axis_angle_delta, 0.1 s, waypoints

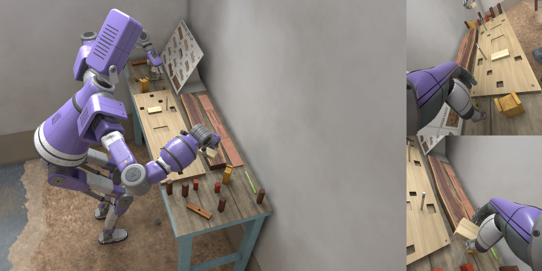R 484 -342 976, 1 -1 -100, 78 62 0, 34, tips 15 21 124, 24 71 125, 7 71 125, -10 42 56. L 410 366 901, 0 -1 -100, -43 90 -1, 62, tips 15 -8 125, 24 -86 125, 6 -85 125, -10 -40 66. Base. Camera 56 -1259 2107, 28 64 -72, 94 -33 7

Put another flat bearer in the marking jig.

right position: -3.4 5.6 -0.1; rotation: 0.03 0.03 1.00 14.3; gripper: 2.0; thumb: 0.1 2.3 -0.6; index: -0.1 -1.2 -0.3; middle: -0.1 -1.2 -0.4; ring: 0.0 0.0 0.0
left position: 1.9 8.0 -0.2; rotation: 0.07 -0.02 1.00 9.9; gripper: 6.3; thumb: 0.0 0.0 0.0; index: 0.0 0.0 0.0; middle: 0.0 0.0 0.0; ring: 0.0 0.0 0.0
base: 0.0 0.0 0.0
